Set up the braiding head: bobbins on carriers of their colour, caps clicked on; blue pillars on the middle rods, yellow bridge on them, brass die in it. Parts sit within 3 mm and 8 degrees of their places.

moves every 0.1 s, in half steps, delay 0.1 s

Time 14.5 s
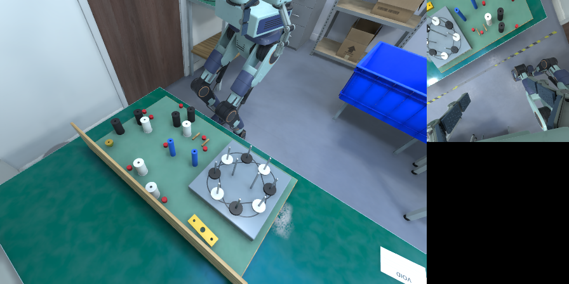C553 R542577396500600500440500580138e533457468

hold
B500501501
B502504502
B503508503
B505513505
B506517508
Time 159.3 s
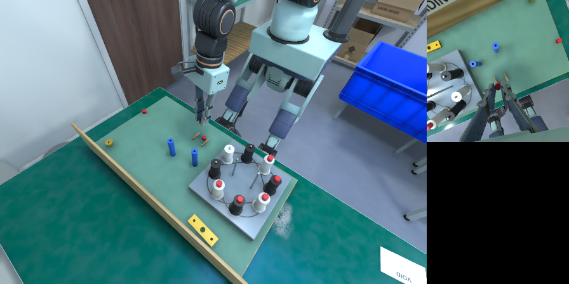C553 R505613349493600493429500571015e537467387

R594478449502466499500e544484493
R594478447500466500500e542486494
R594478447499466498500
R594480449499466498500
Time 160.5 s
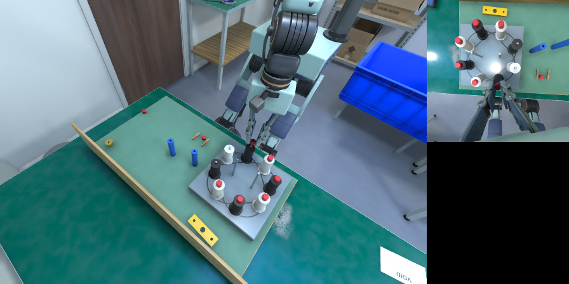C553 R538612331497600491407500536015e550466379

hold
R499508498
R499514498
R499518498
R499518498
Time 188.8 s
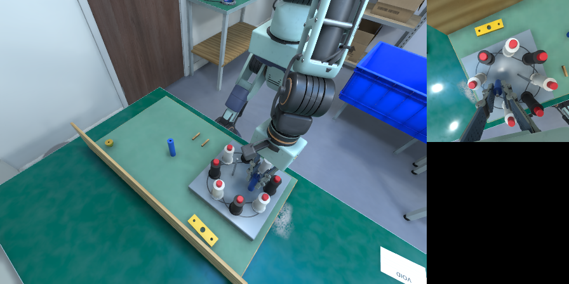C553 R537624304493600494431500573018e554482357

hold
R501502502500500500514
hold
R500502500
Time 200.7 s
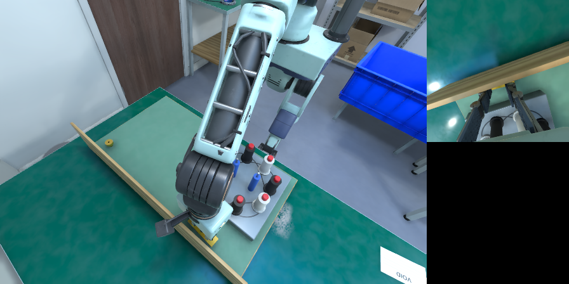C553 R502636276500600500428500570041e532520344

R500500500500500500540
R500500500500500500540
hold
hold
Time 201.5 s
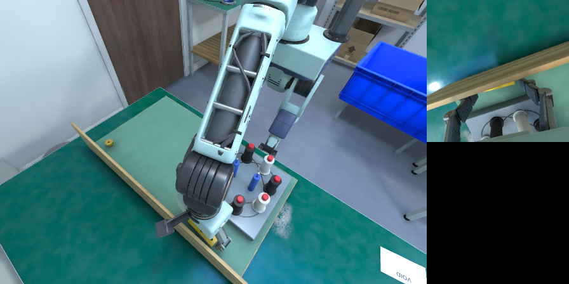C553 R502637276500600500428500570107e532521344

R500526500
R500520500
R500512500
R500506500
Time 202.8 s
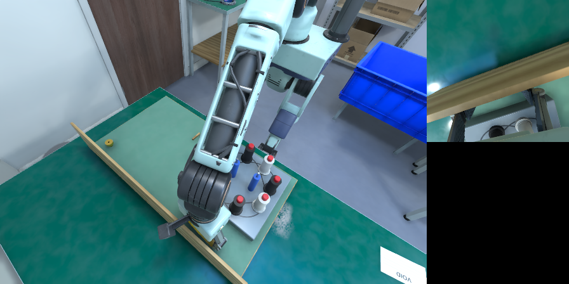C553 R502643276500600500429500570093e531525343

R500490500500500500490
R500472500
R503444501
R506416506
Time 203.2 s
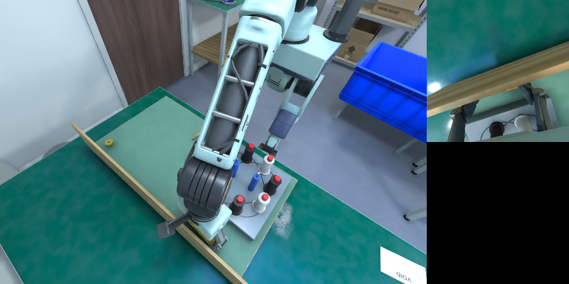C553 R502637276500600500429500570093e532520344

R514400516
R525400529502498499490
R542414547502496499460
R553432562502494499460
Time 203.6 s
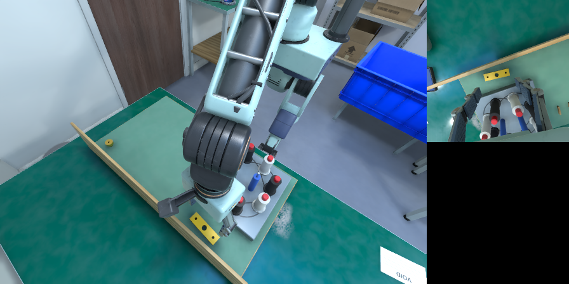C553 R506618281500600500428500570085e534505349

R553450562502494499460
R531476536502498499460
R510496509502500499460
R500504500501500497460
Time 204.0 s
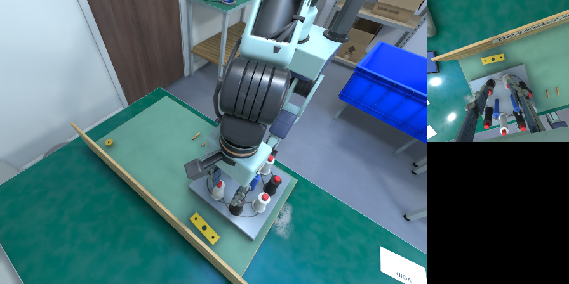C553 R514610291500600500426500568039e540488357

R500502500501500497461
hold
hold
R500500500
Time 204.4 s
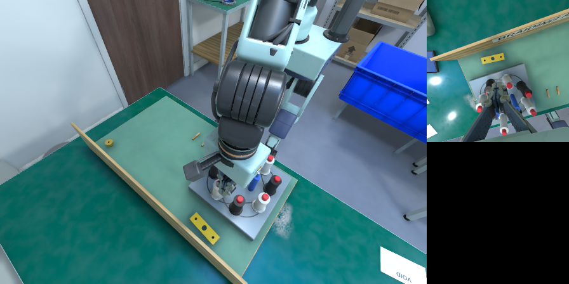C553 R514610291501600500426500568000e539489357

R498492501500500500540
R497478499500500500540
R490492489500502500540
R478530474500504500540
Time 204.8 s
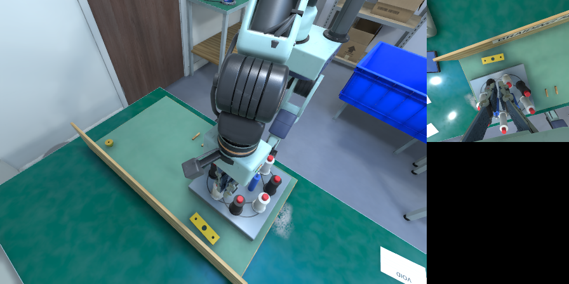C553 R514607290501600500426501568013e540488358

R468566462500504500540
R465578459500504500540
R467580460498504501540
R468582462498504501540
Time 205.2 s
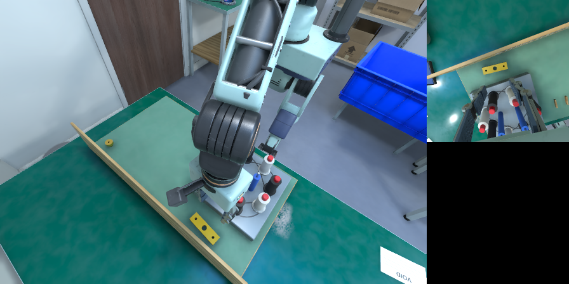C553 R507623281501600501429500570076e534505349

R475574471499504503532
R485562482
R495546491
R497530497
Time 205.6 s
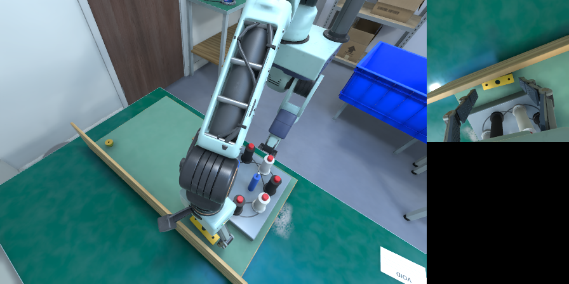C553 R503635277501600501430500572108e533517345

R500516500
hold
R500500500
hold
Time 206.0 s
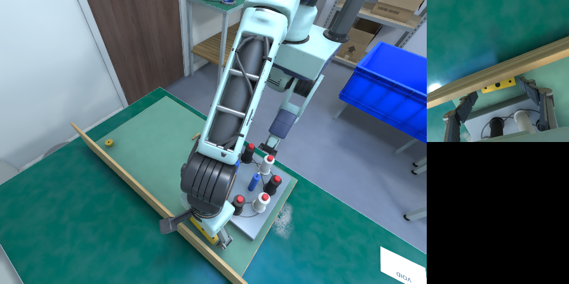C553 R503638277500600500430500572108e532520344

hold
R500510500
R498520501
R498524501
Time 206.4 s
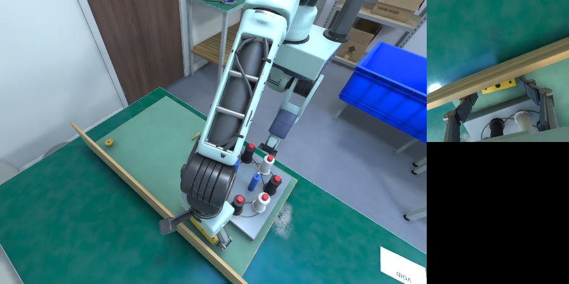C553 R503640277500600500430500572108e532521344

R500518500
R500508500
R500502500500498500500
hold
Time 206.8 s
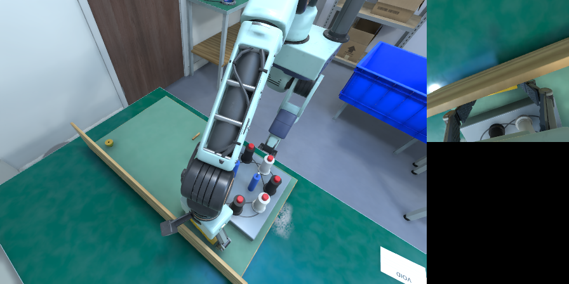C553 R503643277500600500430500571108e532524343

hold
R500500500500500500460
R500500500500500500460
R500500500500500500460
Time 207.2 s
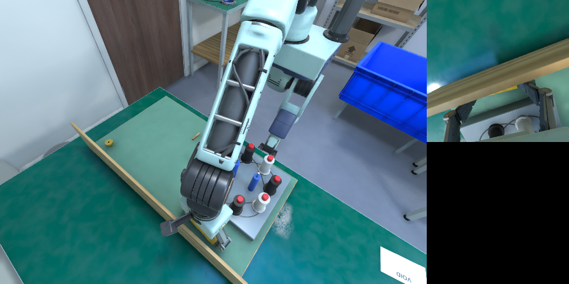C553 R503643277500600500430500571104e532524343

R500500500500500500460
R500500500500500500490
R500500500500500500490
R500498500500500500490
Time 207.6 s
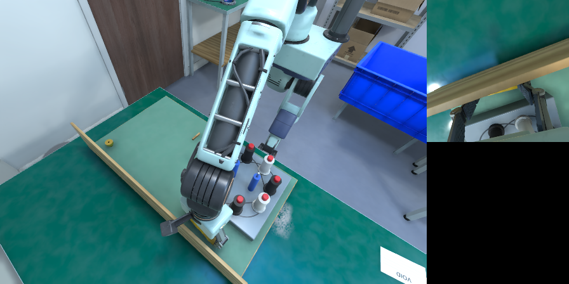C553 R503643277500600500430500571093e532524343

R500482500
R500460500
R503428501
R507408508
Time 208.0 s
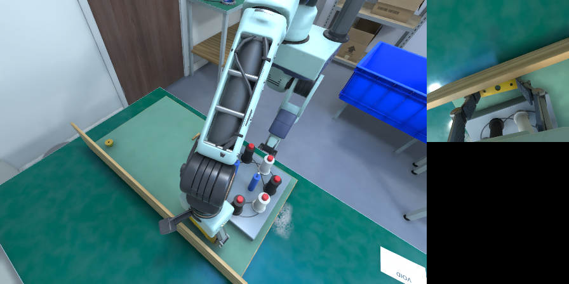C553 R503635277500600500430500571093e533517345

R518398521
R531404536502498499500
R545420550502496499500
R556436563501494497500
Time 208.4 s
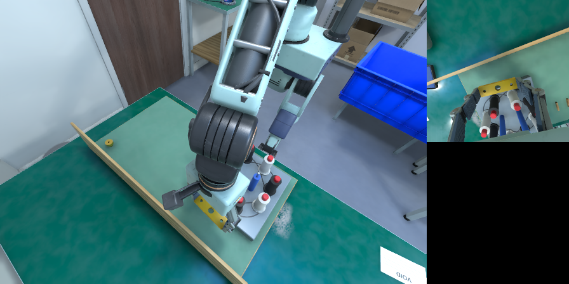C553 R507616283500600499429500570093e536502350

R563448573501492497500
R566458577502492499500
R569464578502492499500
R564470575502494499500
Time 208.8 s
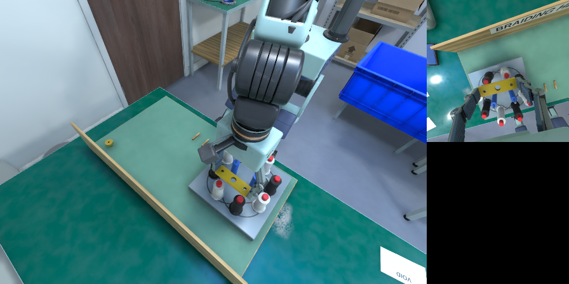C553 R521606299500600499425501566093e543482361

R549490557502496499500
R534510537
R517522518504498499500
R504522505
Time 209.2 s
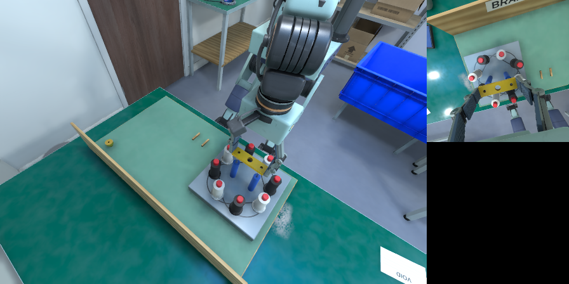C553 R531605310500600500423500564093e549473369

R500516500
R500510500
hold
hold
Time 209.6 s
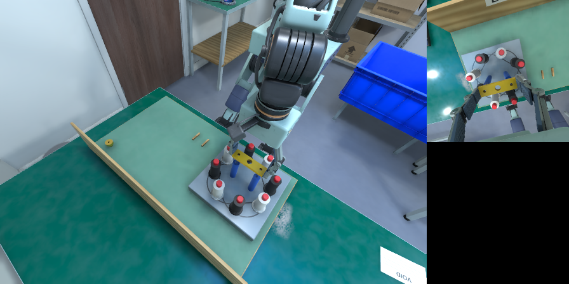C553 R531608310500600501423500564093e548475367

hold
R499504498
R499512498498498501500
R498516501
R498516501
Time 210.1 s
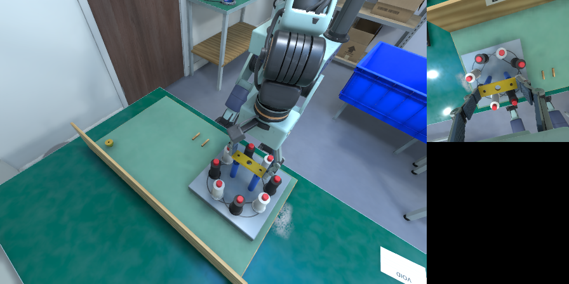C553 R531610310500600500422500563093e548475366

R500520500
R500524500
R500522500
R500514500
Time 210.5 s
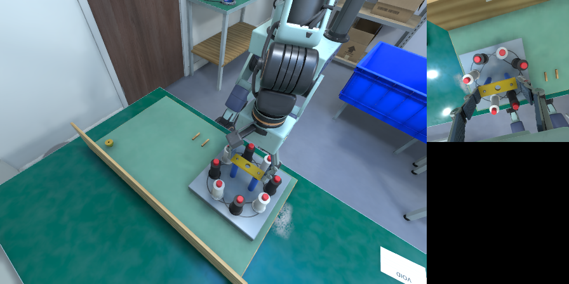C553 R531614310500600500422500563093e547477365

R500508500
hold
hold
R500502500500500500511
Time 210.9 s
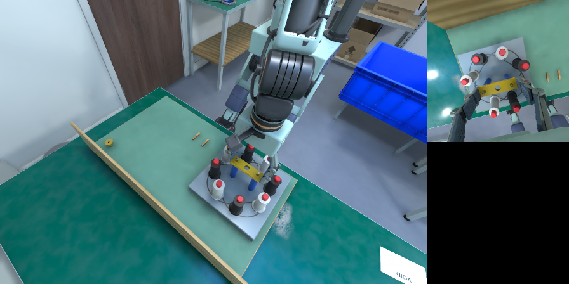C553 R531616310500600500422500563093e547478364

hold
hold
hold
R500490500
